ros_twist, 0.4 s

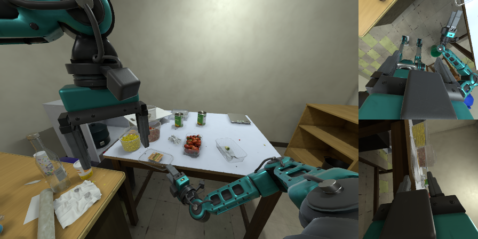R 488 -253 19, 100 0 -3, 3 0 100, 46. L 341 -63 332, 0 0 -100, 0 -100 0, 94. Camera 116 -53 481, 75 -52 -41, -57 -82 0

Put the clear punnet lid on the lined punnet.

right_twist: {linear: {x: 0.075, y: 0.000, z: -0.026}, angular: {x: 0.00, y: 0.00, z: 0.00}}
right_gripper: {position: 0.046}
left_twist: {linear: {x: 0.000, y: 0.000, z: 0.000}, angular: {x: 0.00, y: 0.00, z: 0.00}}
left_gripper: {position: 0.094}
